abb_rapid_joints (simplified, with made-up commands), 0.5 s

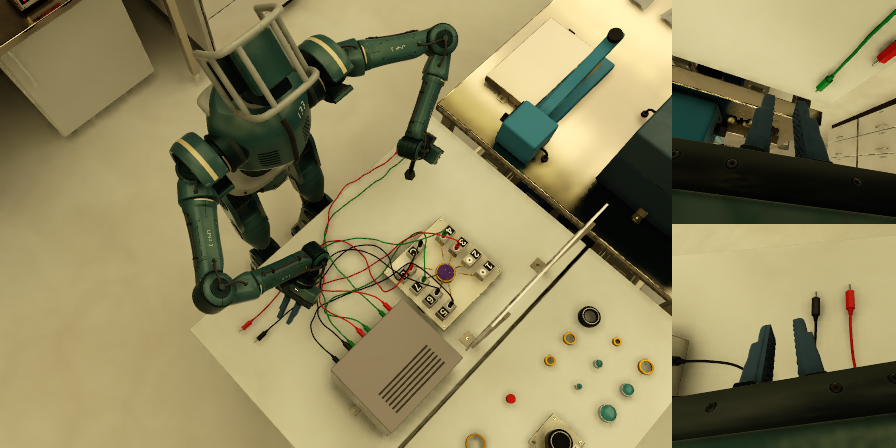R joints 88 36 -120 114 59 -108 -20, 404 -287 107, 17 -72 -67, -97 -23 -1, 20. L joints 90 65 -121 125 56 -100 -17, 327 396 98, -1 61 -79, -99 -10 -6, 20. Torso joints 491. Base. Camera 786 -447 1783, -27 25 -93, 69 72 -1
T_ROB_R: MoveAbsJ [88.4,35.7,-119.7,113.6,58.7,-107.7,-19.6], v10, fine, tool0;
T_ROB_R: g_MoveTo 20.1;
T_ROB_L: MoveAbsJ [89.8,65.1,-121.0,125.2,55.7,-100.0,-16.7], v10, fine, tool0;
T_ROB_L: g_MoveTo 20.1;
Set_torso [490.8];
Set_base [0.0,0.0,0.0];

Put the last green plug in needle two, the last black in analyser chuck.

T_ROB_R: MoveAbsJ [82.3,41.8,-123.2,110.8,55.4,-103.3,-14.4], v200, fine, tool0;
T_ROB_L: MoveAbsJ [79.7,66.6,-129.1,126.9,41.5,-102.6,-11.4], v200, fine, tool0;
Set_base [0.2,0.0,0.0];
